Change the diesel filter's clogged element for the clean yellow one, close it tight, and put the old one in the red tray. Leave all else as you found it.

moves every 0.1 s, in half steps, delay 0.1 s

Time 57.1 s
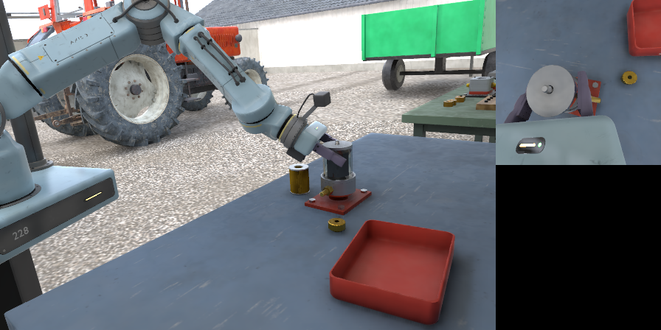C517 R538554427579552467461500408058e444477478

hold
R500498498500500500493
R500486498500500500504
R500470498
R500450498
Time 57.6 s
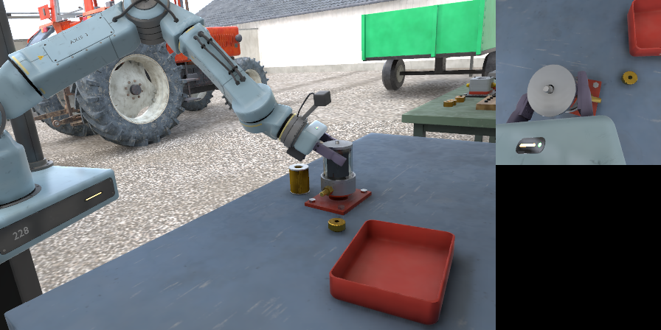C517 R539553427579552467461500408058e444476477

R500434498
R500424502
R500424502
R500440500
R500462500
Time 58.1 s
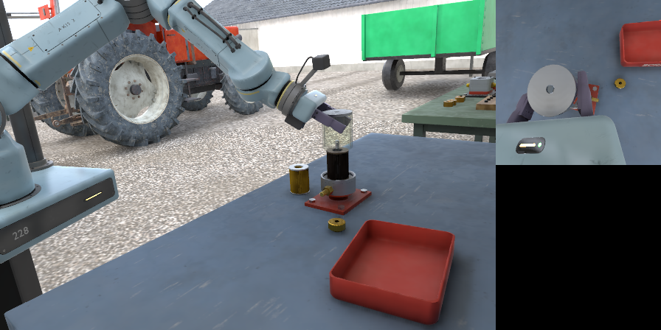C517 R539536427579552467461500408058e438463474

R500482500
hold
hold
hold
R505494518500498500500
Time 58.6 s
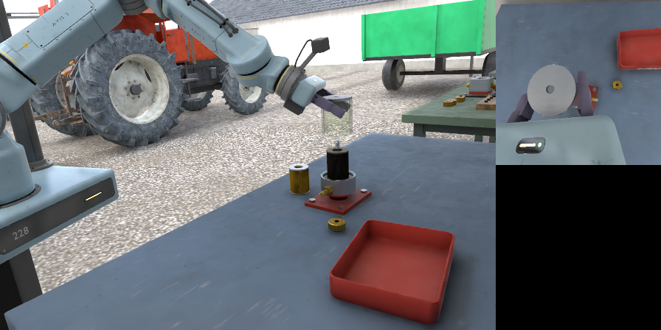C517 R538531427579552467461500408058e436460473

R510488538500496500500
R515486561500494500500
R521486575500492500500
R524490585500492500500
R522498585500490500500
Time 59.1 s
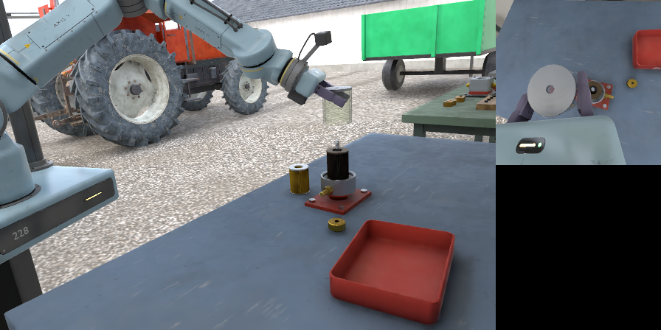C517 R543528441580552471466500406058e434461478

R521516577500490500500
R519538569500490500500
R519564563500488500500
R516578553500488500500
R512588543500490500500
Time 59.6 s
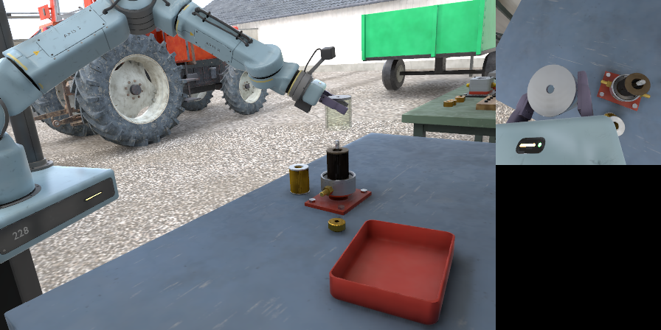C517 R548538461582553479475500403058e435470486

R510590536500490500500e521566517
R507588528500492500500e519564513
R505580516e518562511
R502564508502498500500e514550509
R500546502e508534504
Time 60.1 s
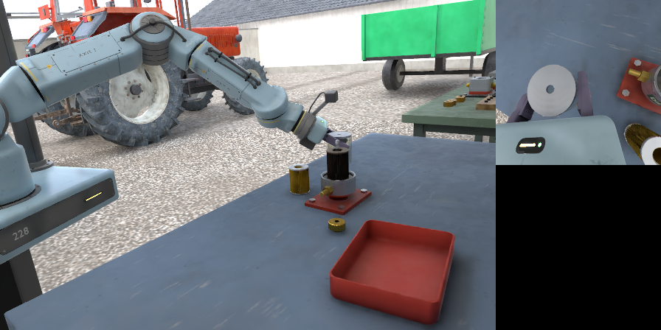C517 R550561469583553484481500402058e440488491

R498530500e506524502
R500520500e504514500
R500510500
hold
hold
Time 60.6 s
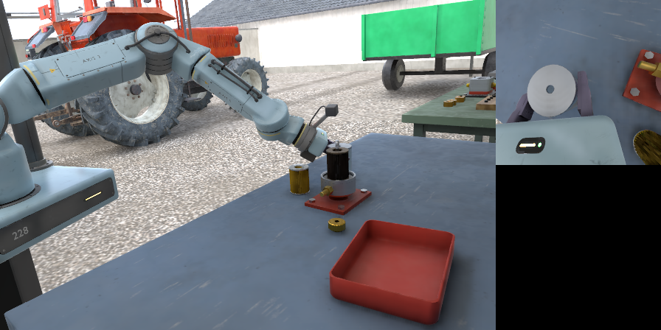C517 R551567469584552485482501402058e442494491

R498504500498500500514
hold
R500506498
hold
hold
hold
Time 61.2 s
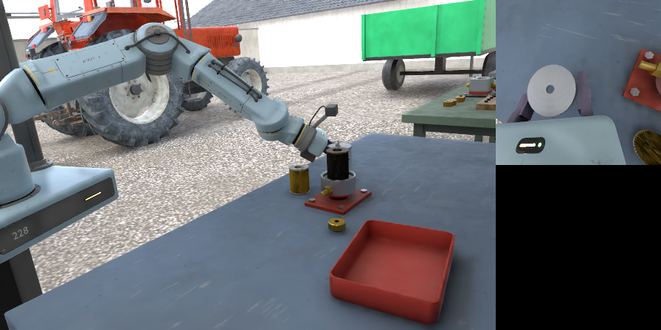C517 R550567469584552485482500402058e442494492

hold
hold
R492494500
R478486499
R460474502
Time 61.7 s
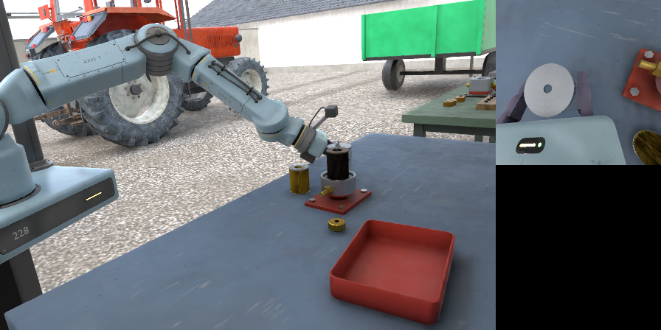C517 R550567468584552484482500402072e441494492

R444466506
R440462501
R446462490500502502500
R453464466500508502500
R459464436502512504500
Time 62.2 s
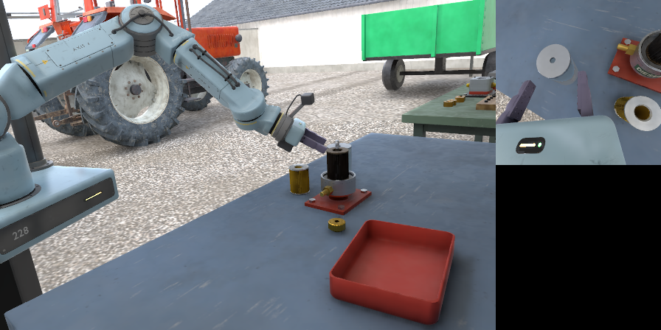C517 R536558468584553484482500402072e432481497

R464464416502514504488e498442462
R468462405502516504500e502444456
R472466407500518504500e502452456
R474470411500516504500e504458456
R479474425502514504500e502466462
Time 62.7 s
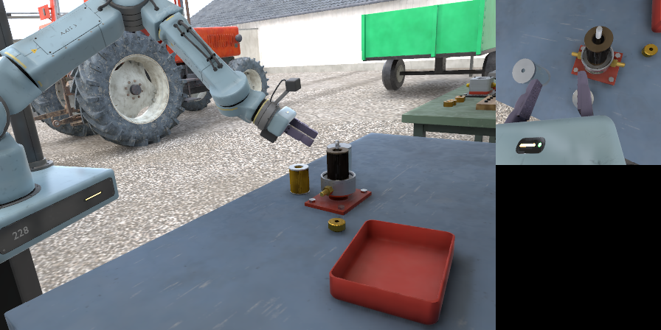C517 R526548446579555474469500405060e431466488

R486480447502510504500
R491490470
R497496488
hold
hold
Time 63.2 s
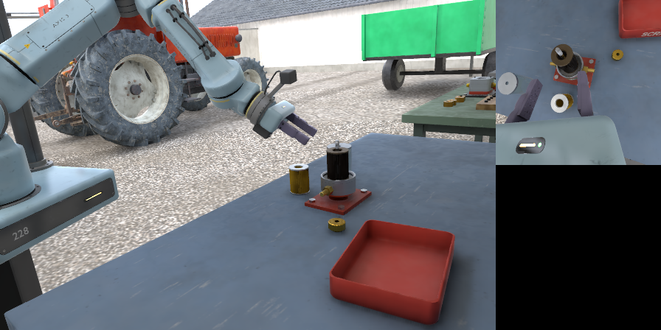C517 R522544434576558469462500408060e431460481

R510508496
R524518493
R539530488
R547536484
R551538482
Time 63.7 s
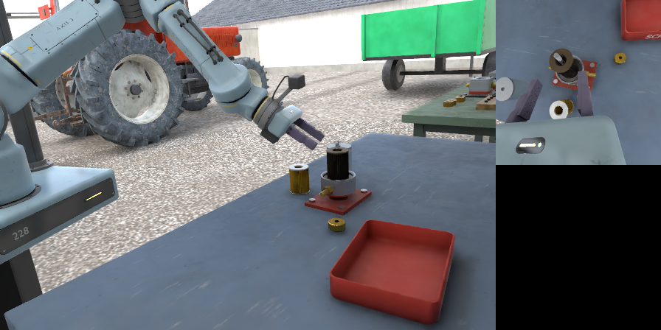C517 R527548432575558469462500408060e435465480

R549536484500500500493
R536526492
R524516495500500500489
R512508499
R506504502
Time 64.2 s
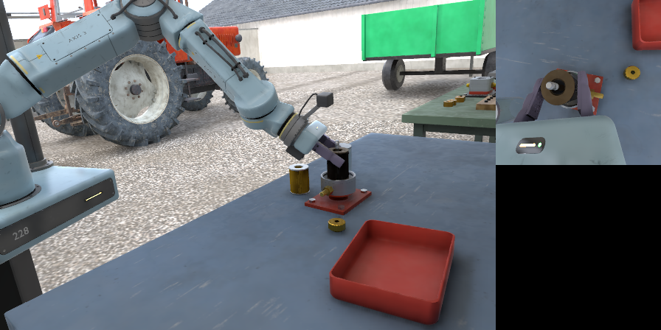C517 R538556429575558468461500408049e444475475

hold
hold
R498500500500500498492
hold
R500500500
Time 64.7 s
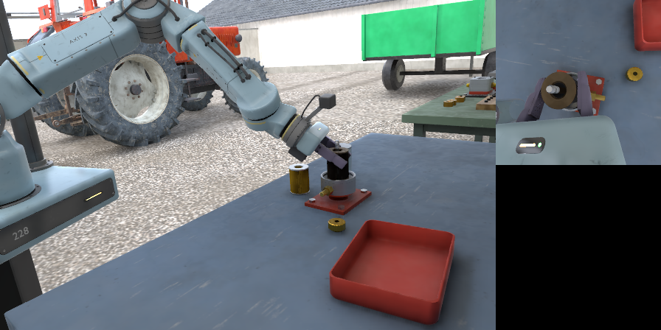C517 R539556429576557468461500408043e444476476

hold
R500496500500500502497
R500480500
R500458500
R500434500
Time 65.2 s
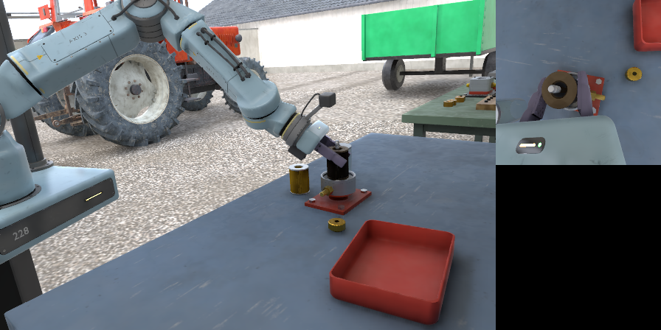C517 R539555429575558468461500408043e444474475

R500414500
R500408498
R500416494
R501446482500502500500
R503474466500506500500
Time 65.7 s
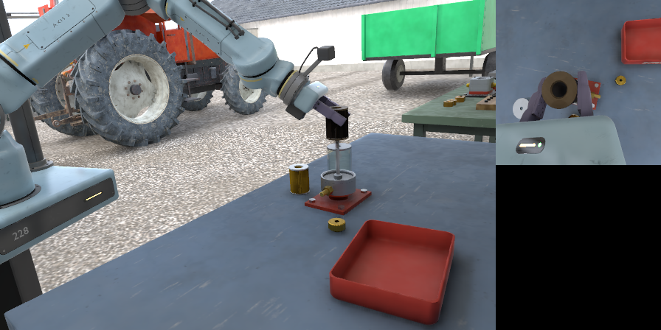C517 R539533428575558468462500408042e437459470

R504500446500508500500
R505518428500510498500
R506532410500514500500
R508540402500514500500
R506542398500514500500
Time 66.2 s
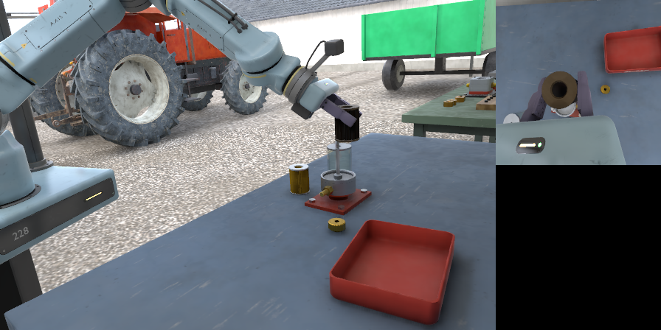C517 R540534412572558462454500411042e441461462

R506540398500516500500
R506542402500516500500
R506542402500514500500
R506542400500514500500
R506542402500514498500
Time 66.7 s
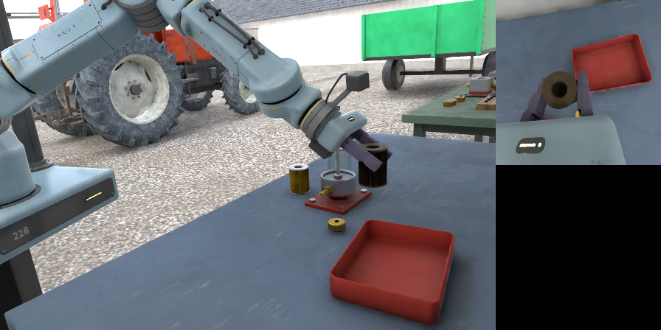C517 R542545384566558452441500419042e451472448

R506540408500514498500
R506536414500514500500
R503528432500510500500
R502518458500506500500
R501506482
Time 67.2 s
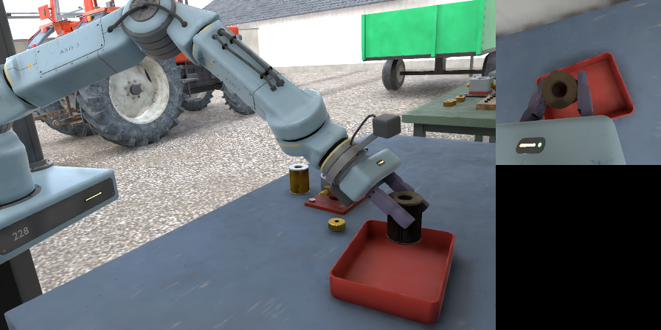C517 R544556360560558444432500427042e457485432

hold
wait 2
R500500500
R496504504
R487512511
R485524515
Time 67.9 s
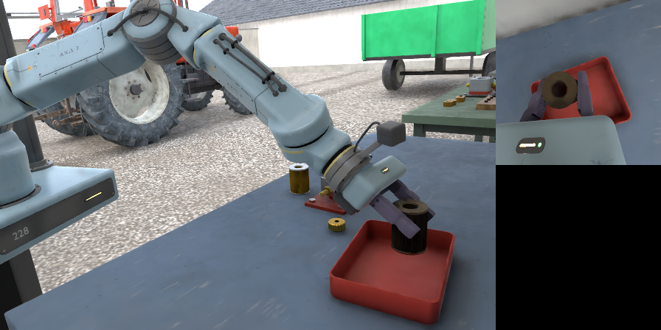C517 R543557358559558444431500428042e458487431

R487534513500498500500
R492540508
R496532502
R498526500
R500520500
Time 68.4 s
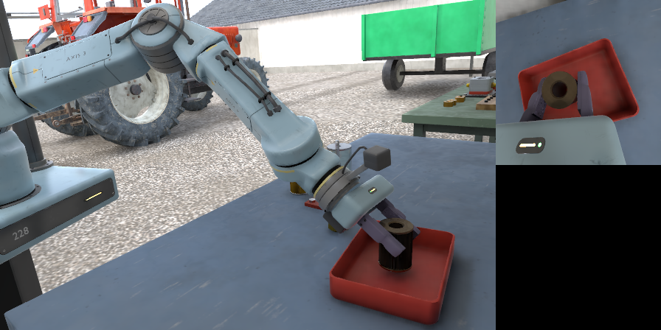C517 R541566361559558444432500427042e459491435

R500514500
hold
R500504500
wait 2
R500504500500500500517
hold
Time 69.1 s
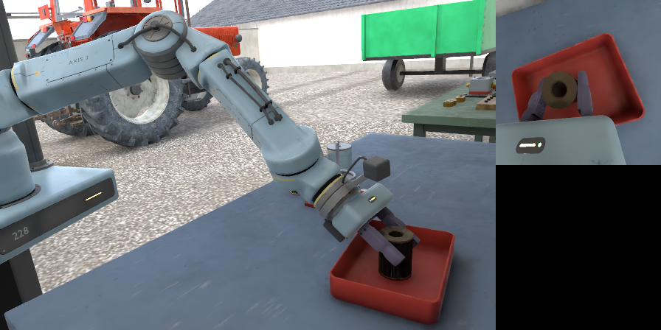C517 R541568361560558444432500427042e460494436

hold
hold
hold
hold
R494494504
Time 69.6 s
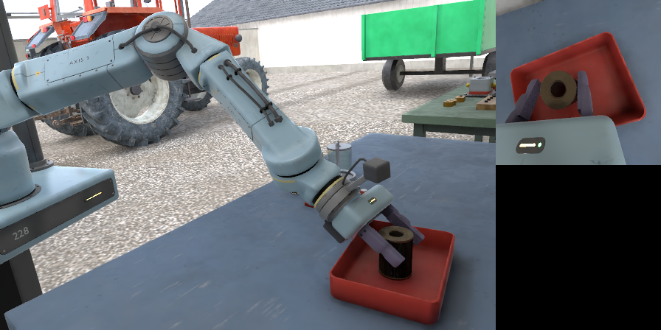C517 R541569361560558444432500427059e460494436

R482486509
R467472523
R452458540
R447450558500498500500
R451454572500494500500
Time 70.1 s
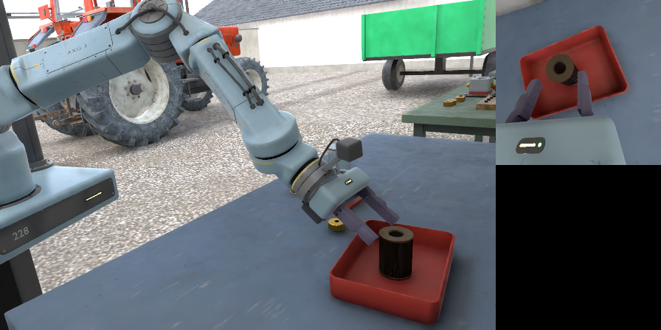C517 R532561367560557444432500427059e457486443

R456464584498490500500e465448575
R464478595498486500500
R470486601500484500500
R472490603500484500500
R470494601498484498500
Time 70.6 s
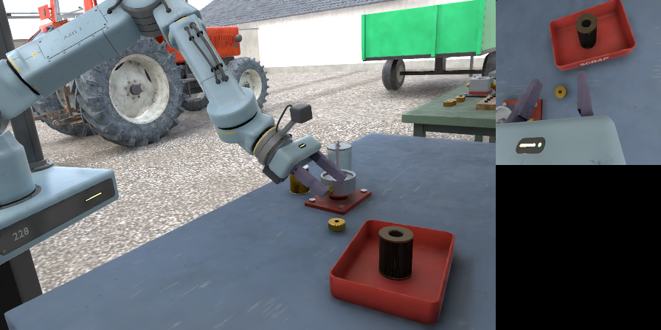C517 R522554392567557452441500419059e448473463

R470498603498482498500e461484568
R472500601500482500500e461484558
R472504599500484500500e459492564
R472508603500484500500e457498566
R470510603500482500500e455500564
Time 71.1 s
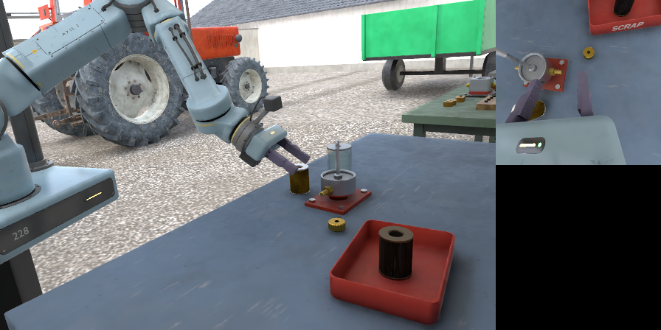C517 R513554421574556463455500411059e437469482

R470512599500482498500e455504560
R472514595500484498500e458508556
R479514577500488500500e464510546
R486510553500492500500e475508531
R491508530500494500500e487506517
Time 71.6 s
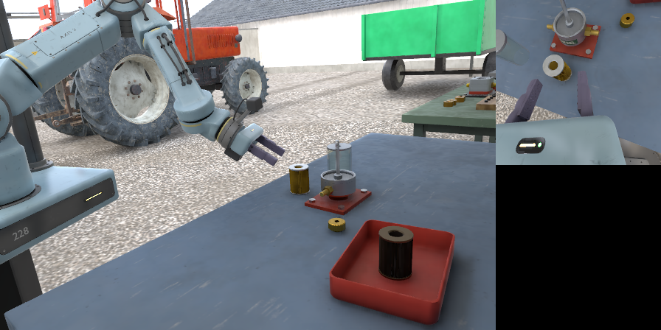C517 R506557445579555474469500405059e425470498

R495504512e496502508
hold
hold
hold
R510508498
R524518499
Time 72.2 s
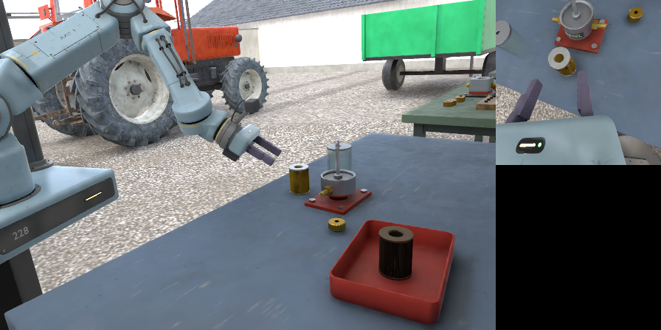C517 R505558448580555475471500404059e423471500

R538528498
R546536496e534540489
R550538492e537542486
R548534492500500500493e535538483
R536526494e527528485
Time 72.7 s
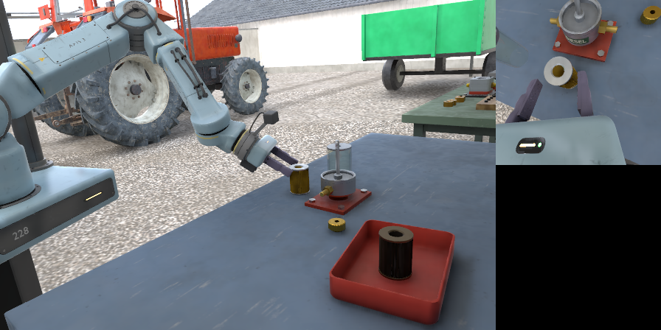C517 R516565446580555475470500405059e431480498

R524516497500500500490
R514508501
R506500502
hold
hold
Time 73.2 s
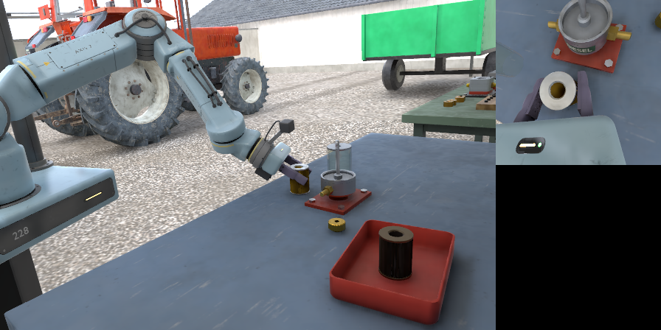C517 R522569446580555475470500405049e435485496

R500500500500500500491
hold
hold
hold
R500498500500500500496
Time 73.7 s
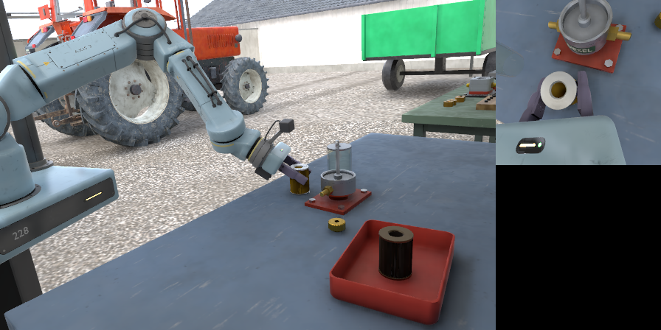C517 R522569446580555475470500405043e435485496

R500482500
R500460500
R502432496
R506412492500502500500e479426475
R513402489500504500500e477422469
